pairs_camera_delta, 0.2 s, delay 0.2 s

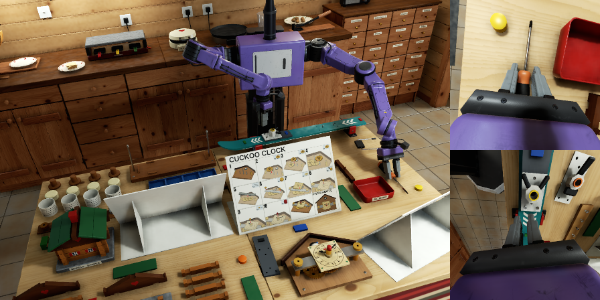R 184 -135 1826, 7 82 57, 47 48 -74, 15. L 721 109 1624, 16 98 9, -97 17 -14, 31. Base. Camera 1078, -6 -82 -57

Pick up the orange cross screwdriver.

R: position x=+1 y=-5 z=-7 rotation rx=+1.0 ry=+2.2 rz=-1.1 | L: position x=-1 y=-7 z=-4 grip=-31 | base forward=+0 left=+0 turn_left=+0.0
